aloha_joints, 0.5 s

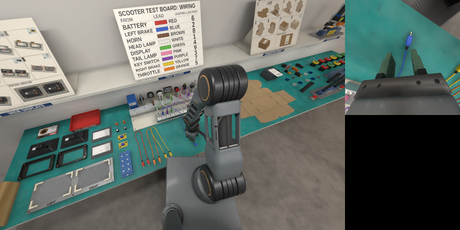R joints -12 32 137 -26 24 159, 328 25 850, -13 -21 -97, -85 53 0, 40. Torso joints 543. Base. Head 0 55. Camera 12 167 1559, 57 0 -82, 0 -100 0
[-0.215, 0.551, 2.383, -0.449, 0.416, 2.775, 0.42, 0.543, 0.000, 0.000, 0.000, 0.000, 0.961]

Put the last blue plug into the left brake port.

[-0.147, 0.489, 2.485, -0.363, 0.201, 2.240, 0.42, 0.543, 0.000, 0.000, 0.000, -0.002, 0.959]
